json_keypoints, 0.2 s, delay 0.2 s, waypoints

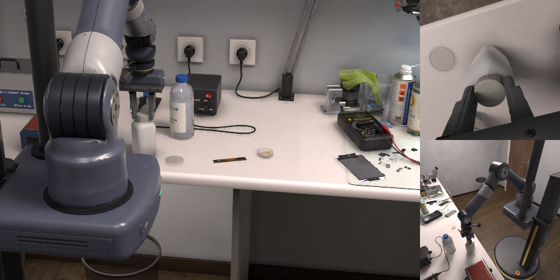R 33 570 118, 0 1 -100, -100 -2 0, 34. Camera 422 -1083 862, -11 89 -44, 99 13 1
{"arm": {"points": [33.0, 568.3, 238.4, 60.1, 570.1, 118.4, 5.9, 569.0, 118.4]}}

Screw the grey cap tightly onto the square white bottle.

{"arm": {"points": [33.7, 566.0, 220.3, 40.1, 560.2, 100.2, 26.5, 574.9, 100.5]}}
